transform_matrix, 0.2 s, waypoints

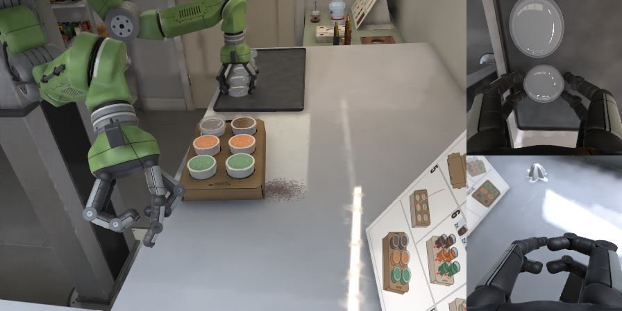R 411 -528 181, 35 -61 -71, -87 -50 0, 0, tips 0 0 147, 18 11 108, -18 11 108, -18 -11 108. L 388 269 19, 0 0 -100, 100 1 0, 61, tips 18 38 147, 18 -38 147, -18 -38 146, -18 38 147. Base. Camera 618 -856 545, -20 80 -56, 98 17 -9
right matrix: 0.354 -0.866 0.354 0.411 -0.613 -0.501 -0.611 -0.528 0.706 -0.001 -0.708 0.181; gripper: 0.000; thumb: 0.000 0.000 0.147; index: 0.018 0.011 0.108; middle: -0.018 0.011 0.108; ring: -0.018 -0.011 0.108
left matrix: -0.014 1.000 0.001 0.388 1.000 0.014 -0.001 0.269 -0.001 0.001 -1.000 0.019; gripper: 0.061; thumb: 0.018 0.038 0.147; index: 0.018 -0.038 0.147; middle: -0.018 -0.038 0.146; ring: -0.018 0.038 0.147
base: 0.000 0.000 0.000

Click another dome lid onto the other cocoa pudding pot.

right matrix: 0.354 -0.866 0.354 0.410 -0.614 -0.501 -0.611 -0.528 0.706 -0.002 -0.708 0.181; index: 0.018 0.011 0.109
left gripper: 0.042; thumb: 0.018 0.034 0.147; index: 0.018 -0.034 0.147; middle: -0.018 -0.034 0.146; ring: -0.018 0.034 0.147
